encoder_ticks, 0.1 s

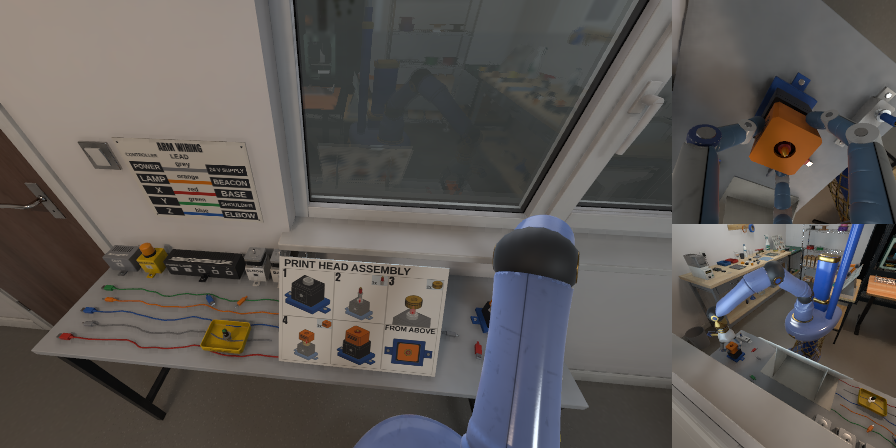R joints -4 49 -31 83 27 57 133, 577 -150 86, -2 0 -100, -97 -23 2, 55, tips 0 -31 144, 34 17 145, -34 16 145. Torso joints 512. Base. Camera 21 178 765, 72 24 -65, 32 -95 0
2007,2603,1697,2988,2352,2697,3560,55,0,-31,144,34,17,145,-34,16,145,512,0,0,2048

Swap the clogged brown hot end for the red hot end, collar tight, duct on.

2007,2603,1696,2986,2351,2699,3561,45,0,-32,144,34,17,147,-34,16,146,512,0,0,2048
